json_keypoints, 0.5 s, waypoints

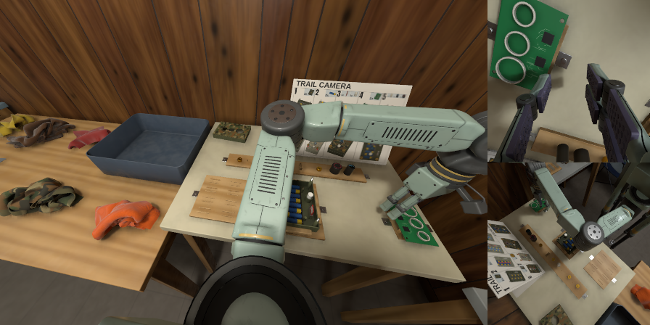R 525 -382 77, -1 1 -100, -37 93 1, 41. Base. Camera 236 12 489, 69 10 -71, 15 -99 0
{"arm": {"points": [526.4, -383.1, 197.0, 536.7, -410.5, 76.7, 514.1, -353.6, 77.4]}, "base": [0.0, 0.0, 0.000]}

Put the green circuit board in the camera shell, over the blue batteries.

{"arm": {"points": [515.2, -458.2, 178.7, 514.5, -488.6, 58.7, 515.7, -427.3, 58.8]}, "base": [0.2, -0.1, 0.001]}
